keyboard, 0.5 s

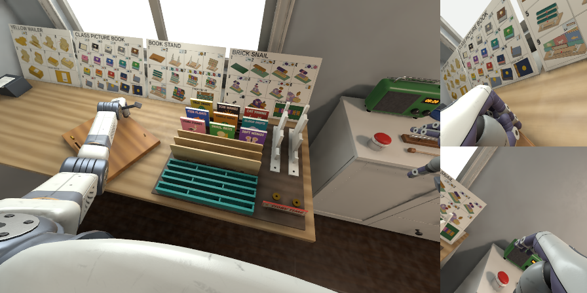R 502 374 266, 13 85 51, 20 -53 82, 96, tips 15 -12 123, 21 106 124, 4 106 125, -13 107 122, -28 104 102. L -469 623 685, -11 95 29, 33 31 -89, 0, tips 21 -44 80, 17 -48 125, 6 -44 74, -10 -40 66, -22 -39 59. Base. Head 14 53. Camera 661, 0 80 60, 100 0 0

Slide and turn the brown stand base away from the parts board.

L> a30 f8 s27 q3 index 1 1 0 B 0 0 -0.1
